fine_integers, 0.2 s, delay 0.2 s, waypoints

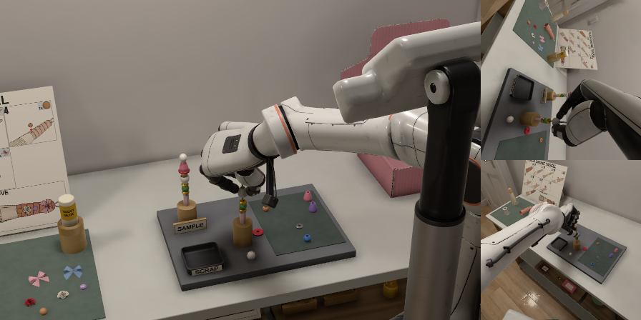R 571 -23 156, 33 -47 -82, 81 59 0, 3, tips 21 48 176, 22 82 178, 9 62 100, -14 58 89, -30 57 80. Camera -509 717 1016, 70 -48 -52, -58 -82 -3
57084,-2281,15607,11705,22957,-3731,302,2120,4794,17625,2250,8222,17794,922,6229,9992,-1409,5763,8853,-3009,5670,7992

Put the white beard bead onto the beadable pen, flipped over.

57112,-2254,14287,11668,22937,-3712,124,2136,4940,17635,2254,8021,17694,912,6219,9969,-1420,5765,8836,-2950,5678,7982
